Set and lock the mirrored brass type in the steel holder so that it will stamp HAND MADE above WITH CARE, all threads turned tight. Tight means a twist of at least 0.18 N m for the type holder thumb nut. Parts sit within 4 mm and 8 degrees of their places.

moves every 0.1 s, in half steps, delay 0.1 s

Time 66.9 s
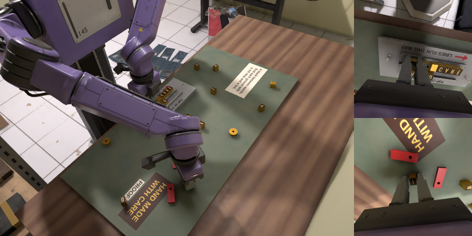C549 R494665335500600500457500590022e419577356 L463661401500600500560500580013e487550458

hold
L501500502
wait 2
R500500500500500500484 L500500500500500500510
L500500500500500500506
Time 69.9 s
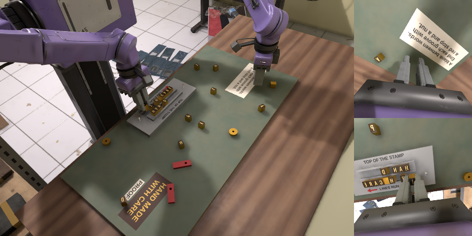C549 R459654396512599491441500420013e400559350 L557656423499600500521500598019e516565488

L575524520
hold
L514508501
L503502498
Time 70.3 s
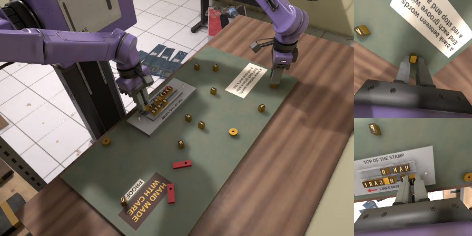C549 R459654396512599491441500419013e400559350 L569660427499600500514500599019e517574485

hold
hold
R500514500 L500508500500500500503
R500524500 L500516500500502500500
R500528500 L499528503
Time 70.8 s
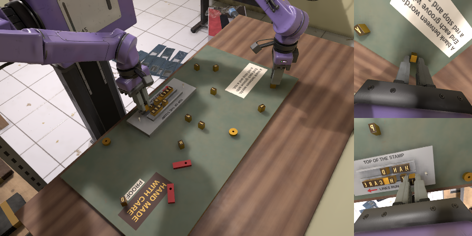C549 R459655396512599491441500420013e400560350 L570660427500600500514500599022e517574485

R500522500502500499500 L500534500
R497514502 L500526500
R495508503 L500514500
R495506503503500505500
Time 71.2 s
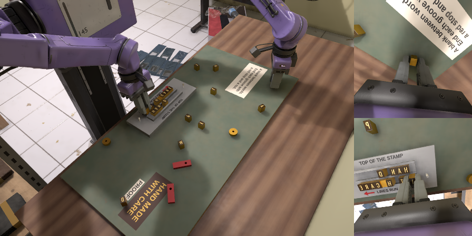C549 R459659396512599491440500420013e402561350 L570664427500600500515500599022e517577484

R498506501508500509500
R503510501513500518500e506522494
R505512501515500521500e510528494
R509510506513500518500
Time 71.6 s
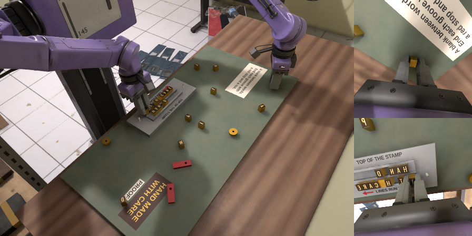C549 R459660397508600495440500420013e402563349 L570665427500600500515500599022e517577484

R512506512
R511502514
R511502514
hold
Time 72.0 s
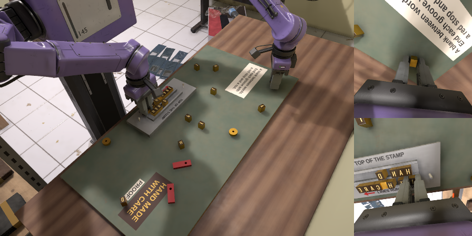C549 R460661398500600500440500420013e405566350 L570665427500600500515500599022e518577484

hold
hold
hold
R500500500500500500510 L500500500500500500484
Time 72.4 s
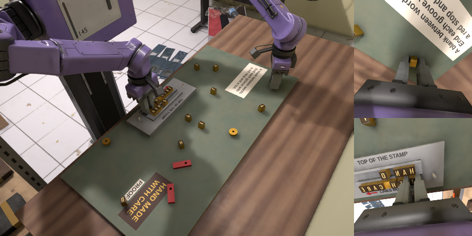C549 R461661399500600500440500420013e406566350 L570665427500600500515500599022e518577484

R500500500500500500505
hold
hold
R500498500 L500496500
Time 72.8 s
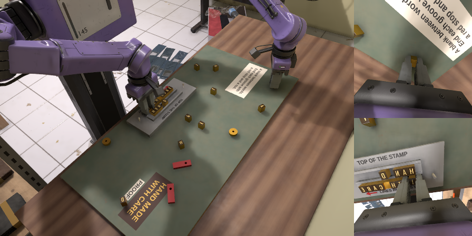C549 R461661399500600500440500420018e406566350 L570665427500600500515500599013e517577484

R500490500 L500472500
R500478500 L495444499500502500500
R500462500 L471432494501506502500
R502456496500502500500 L437434489502510503500e493442527
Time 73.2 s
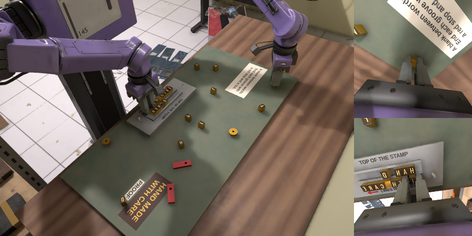C549 R461659399500600500440500420018e406565350 L569660427500600500516500599013e517575485

R522464470500514500500 L398454482501516506500
R548482440500528500500 L366470476501520506500
R579498403500544500500e505514497 L345486472502524508500
R600506376500556500500e519526500 L334494470502526508500
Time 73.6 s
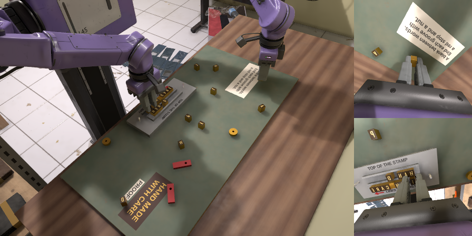C549 R465654394500600500434500425018e404562350 L554653424498600500524500597013e516565489

R613510359500562500500e534534505 L330498470503526510500
R613514359500564500500e544538511 L330498470503526510500
R594522382497554499500e546538514 L331500472503526510500
R569530414497542499500 L331500472503526510500
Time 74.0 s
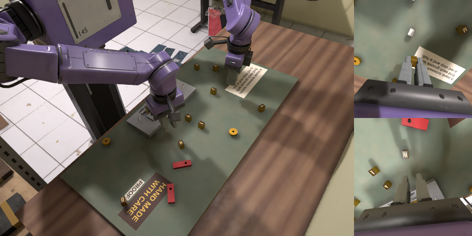C549 R482656373499600501413500450018e408567351 L528653419494600503537500593013e513557489

R540526450497526499500 L329500473503526510500e472476461
L328498471502524508500e469480453
L328500471504524507500e467484445
L334502472504524507500
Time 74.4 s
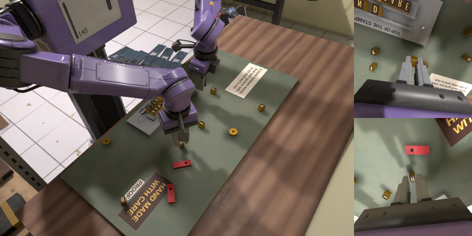C549 R489660365499600500407499463018e413571353 L502653415491599506549500587013e508553483

L363508478504522507500
L396514483503516505500
L438514491500510504500
hold
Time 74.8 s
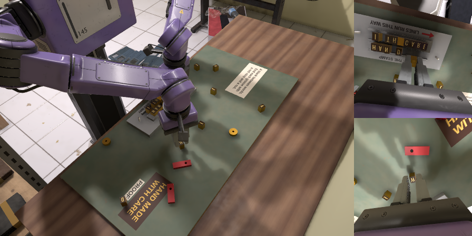C549 R489660365500600500407500463018e413571353 L481654412489599509559499581013e503551474

hold
hold
hold
hold
R499508503500494500504 L500512500
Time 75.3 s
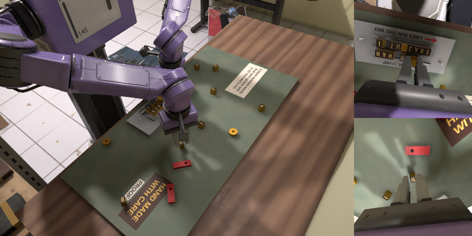C549 R489660365500600500407500463018e413571353 L479655411488599509560500580013e502551473

R500516504502490499500 L500524500
R500526504 L500528500
R501532502 L502522499
R499526503 L503512498
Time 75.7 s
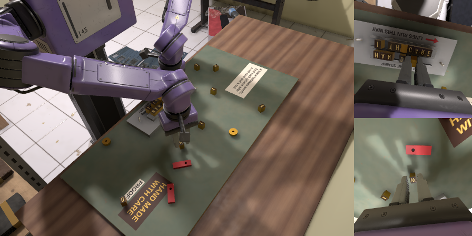C549 R489661365500600500408500460022e413573353 L479657411488599509560500580013e502553472

R499516503 L505508497499500498500
L503506498497500495500
L500506500494500490500
L497508499487500482500e481478495
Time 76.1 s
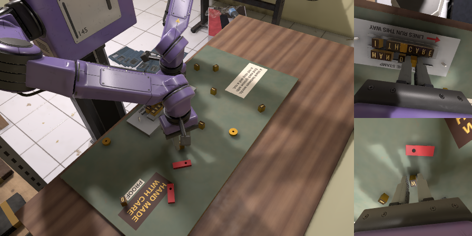C549 R489665365500600500409500459022e414574353 L479659411489599508560500580013e502553471

L495510499485500479500
L492510495487500482500
L489506490
L488504488
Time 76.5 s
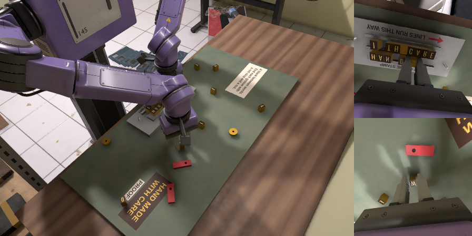C549 R489665366500600500409500459022e414574353 L479661411498600501560500580013e498550469

L491502489
L493500492
hold
L499500498
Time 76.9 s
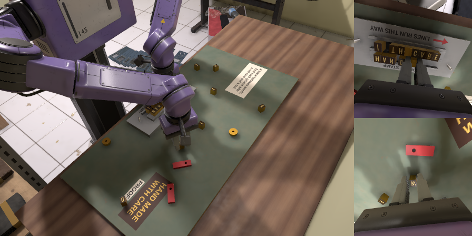C549 R489665365500600500409500459022e414574353 L477661409500600500560500580013e496549468

hold
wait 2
R500500500500500500484 L500500500500500500510
L500500500500500500506
hold
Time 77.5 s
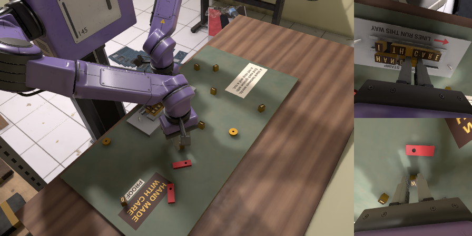C549 R489665365500600500409500459014e414574353 L477661409500600500560500580021e496549467

hold
hold
hold
R500492500 L500498500
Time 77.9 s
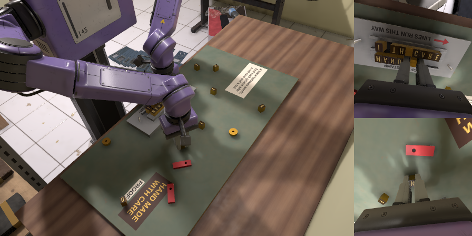C549 R489665365500600500409500459013e414574353 L477661409500600500560500580019e496549467

R500466500 L501488502
R497442502500508500500 L501474502
R487438510500532500500e481458500 L501460502
R476448522503562501500e479454501 L505456509500494500500
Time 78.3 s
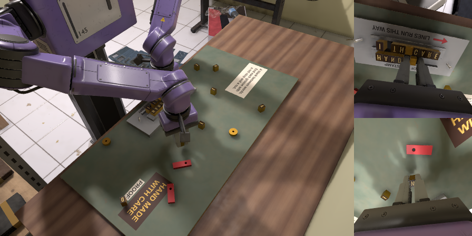C549 R489660365500600500408500461013e413572353 L477659409500600500560500580019e496548468

R462462537505594501500e477446505 L525468529500480500500
R453472545507616500500e473436509 L551484553500460500500
R445480552507630500500e471430513 L579496581500438500500
R442488554509636499500 L596502601500424500500
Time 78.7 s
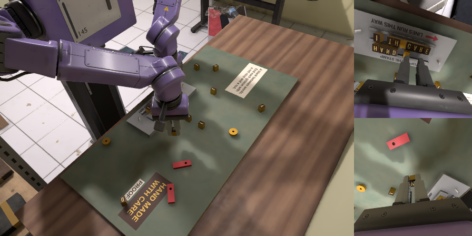C549 R483654371501600502400501509013e409564353 L482654413500600500550500587019e496544473

R440492555508638498500 L605504612500416500500e515470587
R440498555508638498500 L609504614500412500500e513474588
R439498553507638496500 L610504616500410500500e511480587
R441500552506638494500 L611506617500410500500e508482582
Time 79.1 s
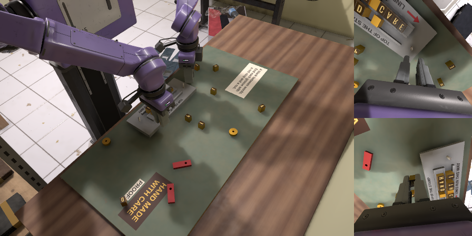C549 R474653380506600504433501574013e405552357 L498655430500600500507500600019e499539486

R441500552505638492500 L611510617500410500500e506488576
R440500551503638493500 L604514610502416499500e505494562
R438502549500638493500 L583522587502430499500e507502538
R441506545499632494500 L559526563502448499500e508506516
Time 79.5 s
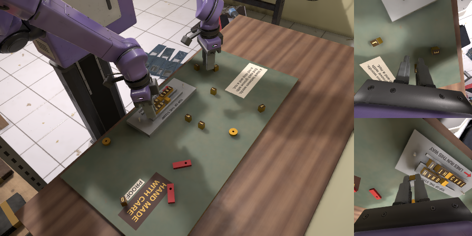C549 R465653388511599500500500600013e405537370 L515657448500600499460500592019e501537499

R452510533499610494500 L532520534e505504501
R466512521500580496500 L517512516502484499500
R480510510501548497500 L505504504
hold
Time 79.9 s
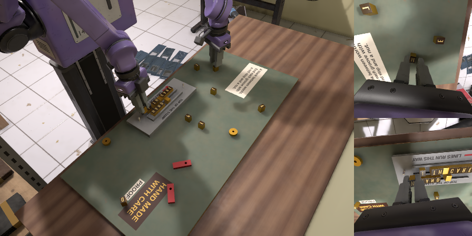C549 R458654394512599492554500584013e408528392 L521660454500600500445500583019e502538501

L499500498500500500500
L500500500
hold
hold
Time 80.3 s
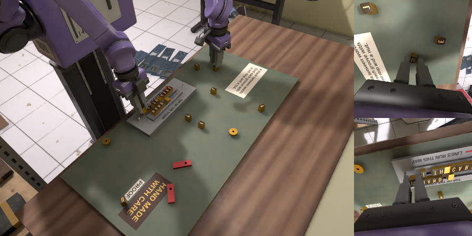C549 R457654394512599491560500580013e409527395 L521660453500600500444500583019e502538501

R500512500
R500524500
R500528500
R501522502
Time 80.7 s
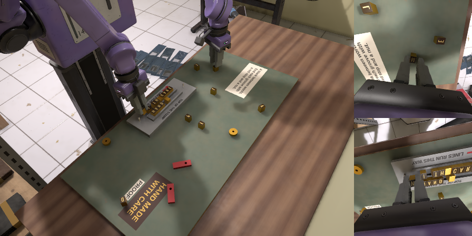C549 R457657394512599491560500580013e410528395 L521660454500600500444500583019e502538501

R498514504
R495508503
R497506502502500503500
R498506501506500510500
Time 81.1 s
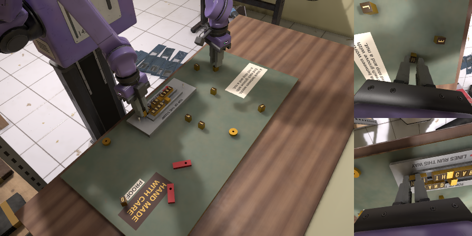C549 R457659394512599491560500580013e413529397 L521660454500600500444500583019e502538501

R503510501513500518500
R503512501516500523500
R505510504513500518500
R507506508
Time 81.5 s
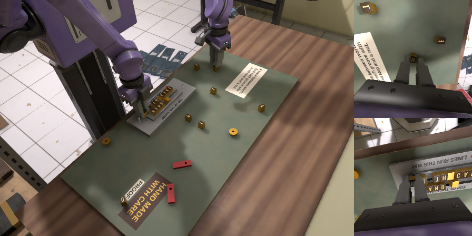C549 R458661394503600498560500580013e414533389 L521660453500600500444500583019e502538501

R509502511
R507500512
hold
hold
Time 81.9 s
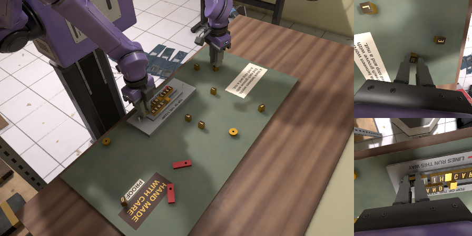C549 R459661396500600499560501580013e415535385 L521660454500600500444500583019e502538501

R501500502
hold
hold
R500500500500500500510
R500500500500500500505
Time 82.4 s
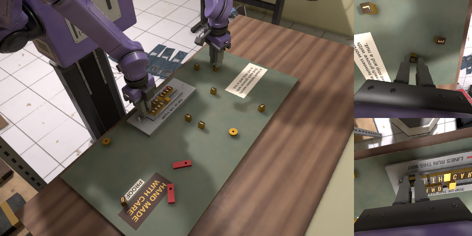C549 R459661396500600500560500580013e415535386 L521660454500600500444500583019e502538501

hold
hold
R500496500
R499488498
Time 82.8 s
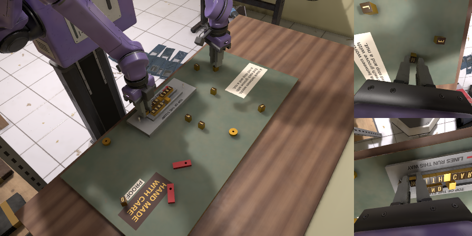C549 R459661396500600500560500580018e415535386 L521660454500600500444500583019e502538501

R499480498
R498476497
R487478482
R466488455
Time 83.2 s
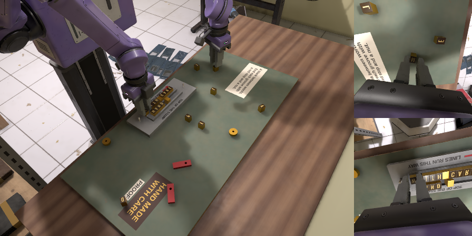C549 R459658396500600499560500580018e414534385 L521660454500600500444500583019e502538501

R457496444
R466500455
hold
hold
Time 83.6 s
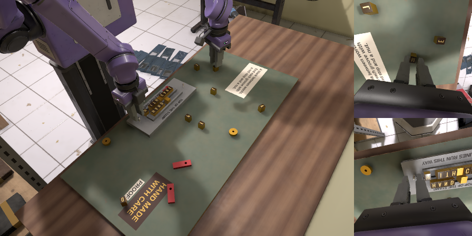C549 R453657389500600500560500580018e408532382 L521660453500600500444500583019e502538501

hold
hold
hold
R499500498500500500522 L499498498500500500503
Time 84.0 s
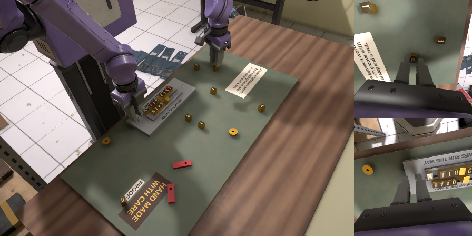C549 R453657388500600500560500580018e408532381 L521660454500600500444500583019e502538501

hold
R500500500 L500500500
hold
R500506500 L501504502500502500500
R501518502 L501512502
